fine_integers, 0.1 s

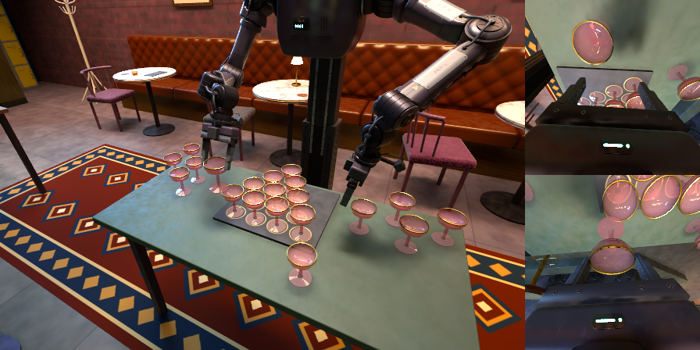R 541 -146 975, 41 0 -91, -1 100 0, 79. L 409 254 905, -1 -21 -98, 100 -3 0, 97. Base. Camera 1124 351 1399, -74 -41 -53, -48 88 -2
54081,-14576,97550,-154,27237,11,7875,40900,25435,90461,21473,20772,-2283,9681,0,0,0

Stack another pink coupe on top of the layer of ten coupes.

50559,-10962,97894,-151,27252,52,6882,38290,28875,89670,21123,20787,-2506,9681,0,-2,0
